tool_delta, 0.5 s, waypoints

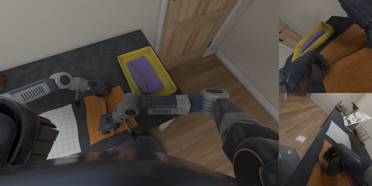R -135 638 109, -2 100 0, -94 -1 -34, 21, tips 15 31 123, 21 68 125, 4 67 125, -13 64 122, -28 66 110. L -200 639 291, 2 100 1, -94 2 -35, 3, tips 17 -46 119, 21 -60 123, 4 -67 124, -13 -65 122, -27 -67 109. Base. Head 6 64. Camera 653, 0 90 43, 100 0 0

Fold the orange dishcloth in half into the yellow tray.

R500499504501500500479t501516495i500487497m500494499r500496500l500496500 L500501501500500500497t500496500i500504500m500507499r500504500l500505500 B500500500 E500500
